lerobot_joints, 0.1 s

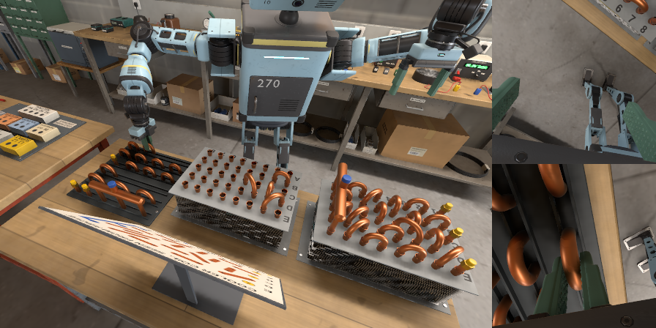R joints 94 111 -112 113 -100 56 -64, 200 -585 53, 1 0 -100, -93 38 -1, 14. L joints 142 60 -95 104 114 -110 48, 409 331 440, 0 0 -100, 0 -100 0, 110. Torso joints 474. Base. Camera 1027 -199 705, -74 6 -67, 4 100 5
{"right_j1.pos": 93.7, "right_j2.pos": 110.8, "right_j3.pos": -112.1, "right_j4.pos": 112.7, "right_j5.pos": -99.7, "right_j6.pos": 55.6, "right_j7.pos": -64.1, "right_grip.pos": 13, "left_j1.pos": 142.1, "left_j2.pos": 59.8, "left_j3.pos": -95.0, "left_j4.pos": 104.3, "left_j5.pos": 113.9, "left_j6.pos": -109.7, "left_j7.pos": 48.0, "left_grip.pos": 100, "t1.pos": 473.9, "forward.pos": 0.0, "left.pos": 0.0, "turn_left.pos": 0.0}

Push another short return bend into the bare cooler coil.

{"right_j1.pos": 94.8, "right_j2.pos": 111.5, "right_j3.pos": -107.4, "right_j4.pos": 119.6, "right_j5.pos": -101.0, "right_j6.pos": 61.9, "right_j7.pos": -57.9, "right_grip.pos": 0, "left_j1.pos": 142.4, "left_j2.pos": 59.7, "left_j3.pos": -94.9, "left_j4.pos": 104.2, "left_j5.pos": 113.9, "left_j6.pos": -109.9, "left_j7.pos": 48.0, "left_grip.pos": 100, "t1.pos": 472.5, "forward.pos": -0.2, "left.pos": -0.1, "turn_left.pos": 0.0}
